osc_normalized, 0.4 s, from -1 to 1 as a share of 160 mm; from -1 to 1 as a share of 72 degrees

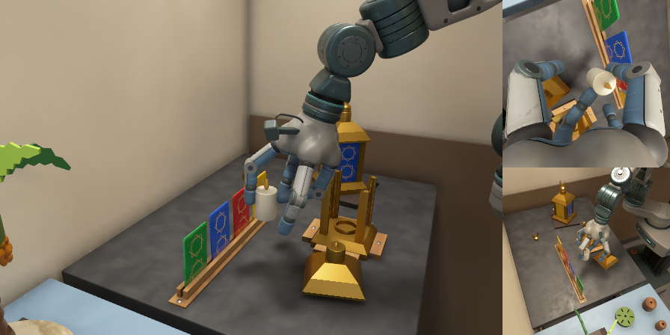R 540 86 115, 27 11 -96, 39 -92 0, 105, tips 0 -62 157, 57 0 158, 0 62 158, 11 0 137. Base. Camera 332 645 414, 41 -84 -36, -90 -44 1

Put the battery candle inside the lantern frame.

[-0.321, -0.370, 0.259, -0.001, 0.003, -0.151, -0.32, 0.000, 0.000, 0.000, 0.000, 0.000, 0.000, 0.000, 0.000, 0.000, 0.000, 0.000, 0.000, 0.000, 0.000, 0.000]
